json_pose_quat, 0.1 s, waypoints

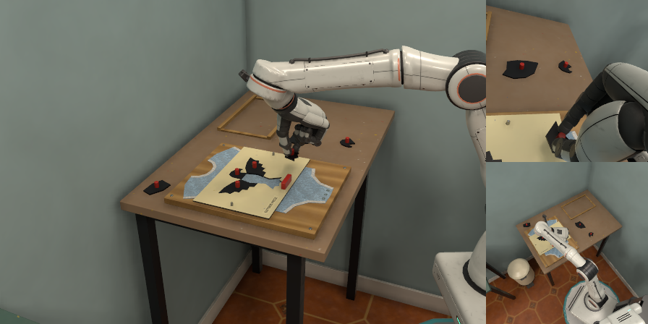R 547 -262 90, 12 -19 -97, -82 -57 1, 0, tips 21 52 176, 23 81 178, 9 63 92, -14 60 81, -31 59 74. Base. Camera 651 978 745, 2 -87 -49, -100 -1 -3
{"arm": {"position": [0.547, -0.262, 0.090], "rotation": [0.056, 0.881, -0.459, 0.100], "gripper": 0.000, "thumb": [0.021, 0.052, 0.176], "index": [0.023, 0.081, 0.178], "middle": [0.009, 0.063, 0.092], "ring": [-0.014, 0.060, 0.081], "little": [-0.031, 0.059, 0.074]}, "base": [0.000, 0.000, 0.000]}

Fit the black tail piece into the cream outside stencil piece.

{"arm": {"position": [0.581, -0.221, 0.087], "rotation": [0.062, 0.825, -0.554, 0.087], "thumb": [0.022, 0.058, 0.174], "index": [0.024, 0.075, 0.176], "ring": [-0.015, 0.060, 0.081], "little": [-0.030, 0.058, 0.075]}}
